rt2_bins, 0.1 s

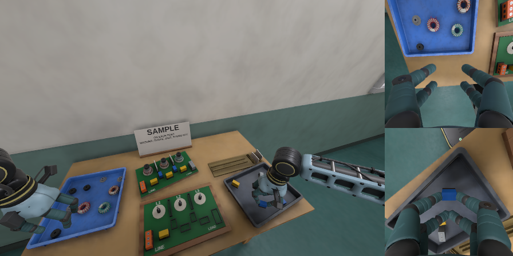R 333 -340 64, 0 -1 -100, 47 88 0, 19, tips 19 -17 130, 19 18 131, -19 5 127, -19 -5 126. L 346 323 176, 0 0 -100, 0 -100 0, 44, tips 19 30 131, 19 -30 131, -19 -30 131, -19 31 131. Base. Camera 138 -17 587, 80 -15 -58, -19 -98 0

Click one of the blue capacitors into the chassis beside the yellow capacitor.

0 128 146 129 129 128 116 246 128 128 128 128 128 128 128 128 128 128 128 128 128 128 128 128 128 128 153 128 128 128 128 128 128 128 128 128 128 128 128 128 128 128
